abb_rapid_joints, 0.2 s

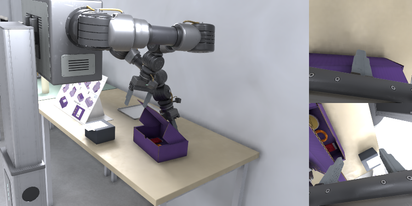R joints 87 13 -104 113 -63 3 104, 370 -23 253, -22 22 -95, -97 5 24, 84. L joints 71 -2 -120 56 -33 -8 -34, 608 -28 74, 29 -29 -91, -13 -96 26, 0. Torso joints 917. Base. Camera -340 -1161 716, 55 77 -32, 82 -56 6
T_ROB_R: MoveAbsJ [87.4,12.7,-103.6,113.1,-63.1,3.0,103.8], vmax, fine, tool0;
T_ROB_R: g_MoveTo 84.3;
T_ROB_L: MoveAbsJ [71.1,-2.4,-119.7,55.9,-32.9,-7.7,-33.7], vmax, fine, tool0;
T_ROB_L: g_MoveTo 0.0;
Set_torso [917.1];
Set_base [0.0,0.0,0.0];

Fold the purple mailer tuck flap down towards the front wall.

T_ROB_R: MoveAbsJ [86.9,12.7,-103.8,111.1,-62.9,2.9,103.2], vmax, fine, tool0;
T_ROB_L: MoveAbsJ [71.5,-3.2,-119.6,54.7,-34.5,-4.5,-34.5], vmax, fine, tool0;
Set_base [-0.1,0.0,0.0];
